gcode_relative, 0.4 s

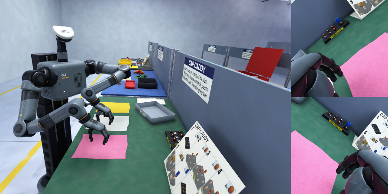R 514 -193 111, 0 1 -100, 87 50 0, 55, tips 17 11 124, 27 83 125, 6 83 124, -16 83 121. L 413 -15 109, 0 0 -100, -87 -50 0, 55, tips 17 -11 124, 27 -83 125, 6 -82 125, -13 -40 67. Base. Camera 1086 -833 665, -40 86 -33, 89 44 6

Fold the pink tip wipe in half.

T1 G91 G1 X0.1 Y0.0 Z-31.8 A0.2 B-0.3 C0.0 S55.3
T2 G91 G1 X-0.7 Y0.4 Z-32.9 A0.2 B-0.3 C0.0 S55.1
